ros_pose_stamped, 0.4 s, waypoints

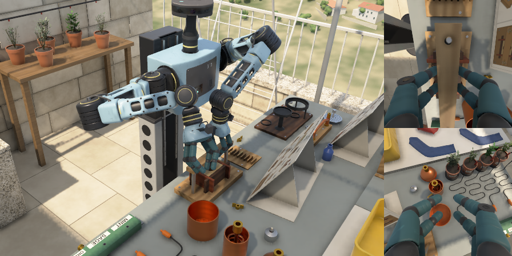R 437 -395 311, 51 -21 -83, -31 -95 5, 21, tips 18 -18 131, 19 18 131, -19 18 131, -19 -18 131. L 285 -103 151, 0 -1 -100, 100 0 0, 29, tips 18 22 130, 19 -23 131, -19 -23 131, -19 22 131. Base. Camera 961 -1130 1008, -52 67 -53, 78 63 3
right_pose: {position: {x: 0.4366, y: -0.3950, z: 0.3112}, orientation: {x: 0.947, y: -0.141, z: 0.281, w: 0.067}}
right_gripper: {position: 0.0207}
right_thumb: {thumb_x: 0.0183, thumb_y: -0.0184, thumb_z: 0.1312}
right_index: {index_x: 0.0186, index_y: 0.0184, index_z: 0.1313}
right_middle: {middle_x: -0.0186, middle_y: 0.0182, middle_z: 0.1314}
right_ring: {ring_x: -0.0186, ring_y: -0.0183, ring_z: 0.1312}
left_pose: {position: {x: 0.2853, y: -0.1030, z: 0.1515}, orientation: {x: 0.707, y: 0.707, z: -0.002, w: 0.001}}
left_gripper: {position: 0.0292}
left_thumb: {thumb_x: 0.0185, thumb_y: 0.0223, thumb_z: 0.1301}
left_index: {index_x: 0.0186, index_y: -0.0231, index_z: 0.1307}
left_middle: {middle_x: -0.0186, middle_y: -0.0231, middle_z: 0.1309}
left_ring: {ring_x: -0.0186, ring_y: 0.0223, ring_z: 0.1308}
base: {forward: 0.0000, left: 0.0000, turn_left: 0.000}

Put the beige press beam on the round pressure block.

right_pose: {position: {x: 0.4365, y: -0.3956, z: 0.3110}, orientation: {x: 0.947, y: -0.141, z: 0.282, w: 0.067}}
right_gripper: {position: 0.0210}
right_thumb: {thumb_x: 0.0183, thumb_y: -0.0186, thumb_z: 0.1312}
right_index: {index_x: 0.0186, index_y: 0.0196, index_z: 0.1315}
right_middle: {middle_x: -0.0186, middle_y: 0.0181, middle_z: 0.1315}
right_ring: {ring_x: -0.0186, ring_y: -0.0181, ring_z: 0.1314}
left_pose: {position: {x: 0.2865, y: -0.1031, z: 0.1388}, orientation: {x: 0.710, y: 0.704, z: 0.001, w: 0.000}}
left_gripper: {position: 0.0150}
left_thumb: {thumb_x: 0.0185, thumb_y: 0.0011, thumb_z: 0.1220}
left_index: {index_x: 0.0186, index_y: 0.0138, index_z: 0.1117}
left_middle: {middle_x: -0.0186, middle_y: 0.0148, middle_z: 0.1099}
left_ring: {ring_x: -0.0186, ring_y: -0.0129, ring_z: 0.1128}
base: {forward: 0.0004, left: -0.0001, turn_left: 0.000}
